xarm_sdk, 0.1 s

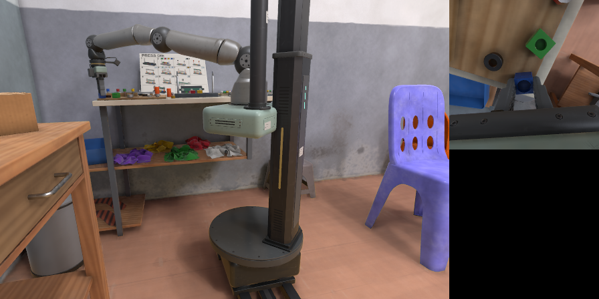R 747 181 835, 0 1 -100, -94 34 0, 26. Base. Camera -423 909 876, 52 -81 -26, -84 -54 -1
arm.set_servo_cartesian([747.4, 181.5, 834.6, 179.8, 0.3, -109.8])
arm.set_gripper_position(204)
base.move(0.0, 0.0, 0.0)

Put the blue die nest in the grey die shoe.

arm.set_servo_cartesian([746.9, 181.6, 837.1, 179.8, 0.3, -109.8])
arm.set_gripper_position(0)
